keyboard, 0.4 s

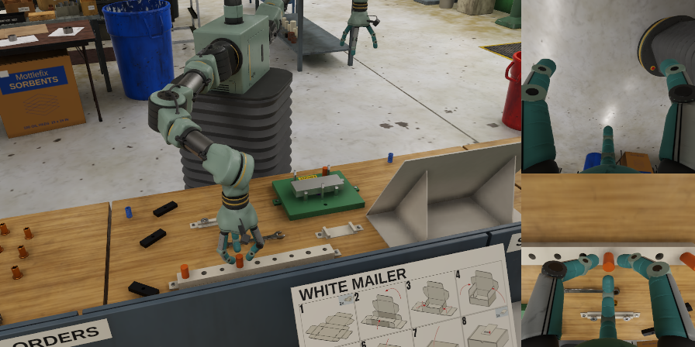R -72 727 832, 0 100 0, -96 0 27, 30, tips 0 -23 147, 20 12 147, -20 11 146. L 393 553 1936, 0 100 0, -35 0 -94, 142, tips 0 82 147, 71 -41 147, -71 -41 147. Base. Camera 788, -2 52 86, 100 3 0

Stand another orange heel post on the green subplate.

R> f8
